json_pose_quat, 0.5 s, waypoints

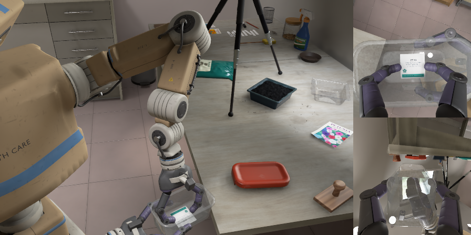R 381 259 56, 26 96 -7, -96 26 0, 69, tips 0 -44 146, 0 41 146. L 391 275 41, 36 -12 -93, -26 -97 2, 45, tips 0 33 131, 0 -29 131. Camera 732 -129 719, -56 61 -57, 74 68 0
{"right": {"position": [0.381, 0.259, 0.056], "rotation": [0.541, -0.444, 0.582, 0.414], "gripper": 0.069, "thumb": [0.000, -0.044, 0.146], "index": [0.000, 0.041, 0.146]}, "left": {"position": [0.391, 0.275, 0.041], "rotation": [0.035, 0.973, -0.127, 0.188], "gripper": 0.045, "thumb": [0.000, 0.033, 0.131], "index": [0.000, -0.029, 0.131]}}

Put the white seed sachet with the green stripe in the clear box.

{"right": {"position": [0.381, 0.258, 0.056], "rotation": [0.542, -0.444, 0.581, 0.414], "gripper": 0.055, "thumb": [0.000, -0.011, 0.138], "index": [0.000, -0.007, 0.129]}, "left": {"position": [0.391, 0.275, 0.056], "rotation": [0.034, 0.974, -0.120, 0.187], "gripper": 0.086, "thumb": [0.000, 0.056, 0.146], "index": [0.000, -0.056, 0.146]}}
